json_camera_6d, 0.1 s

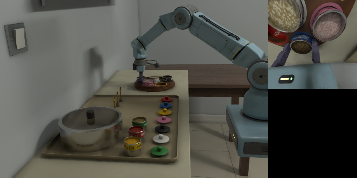R 41 -50 1514, 4 95 30, -7 30 -95, 63. Base. Camera 457, -5 -95 -30
{"arm": {"position": [0.041, -0.050, 1.514], "rotation": [0.997, -0.021, -0.078, -0.068, 0.302, -0.951], "gripper": 0.063}, "base": [0.000, 0.000, 0.000]}

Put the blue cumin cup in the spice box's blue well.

{"arm": {"position": [0.040, -0.056, 1.511], "rotation": [0.997, -0.020, -0.078, -0.068, 0.300, -0.952], "gripper": 0.068}, "base": [0.000, 0.000, 0.000]}
